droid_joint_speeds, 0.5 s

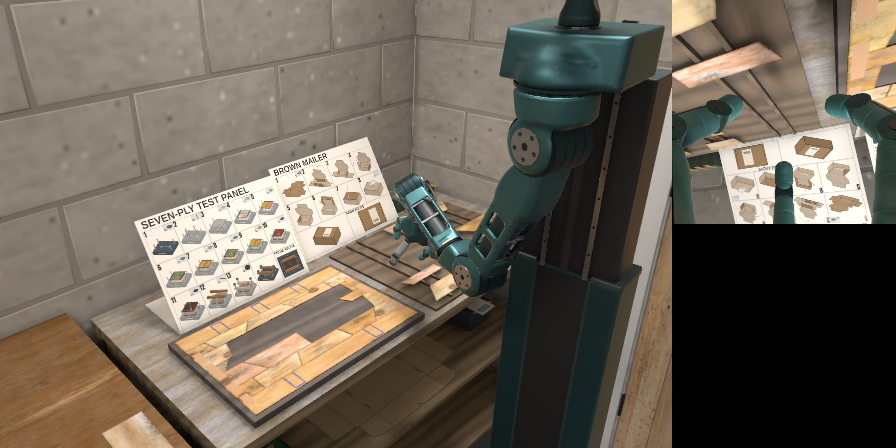R joints 107 17 102 -32 -109 -59, -103 -435 121, -13 -52 -84, 64 -69 33, 80, tips 0 -48 153, 42 24 153, -42 24 152. Torso joints 725. Base. Camera 976 400 867, -63 -64 -44, -70 71 -3

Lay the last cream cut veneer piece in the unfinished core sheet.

[0.31, 0.22, -0.50, -0.26, 0.12, -1.12, 0.46, 0.000, 0.000, 0.000, 0.000, 0.000, 0.000, 0.000, 0.000, 0.000, 0.000, 0.000, 0.000, 0.000]
